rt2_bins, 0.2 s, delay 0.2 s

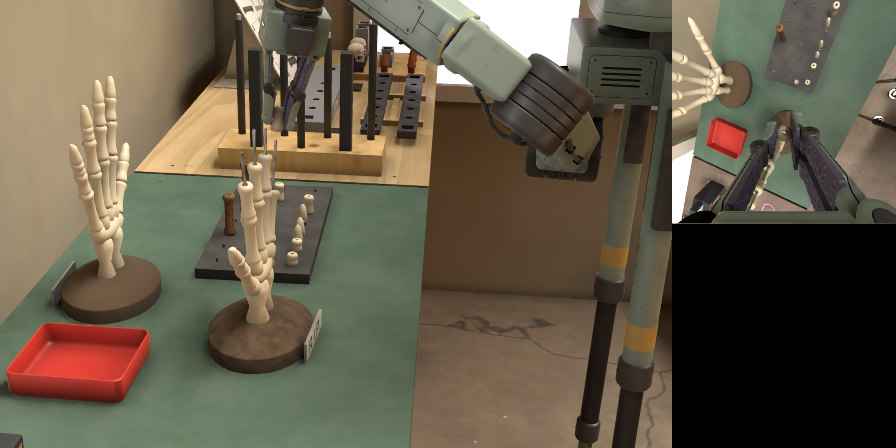R 635 186 1094, 20 -6 -98, -92 -35 -17, 16. Base. Camera 386 1456 1491, 12 -91 -40, -99 -14 1

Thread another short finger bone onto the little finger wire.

0 128 130 123 128 128 128 237 128 128 128
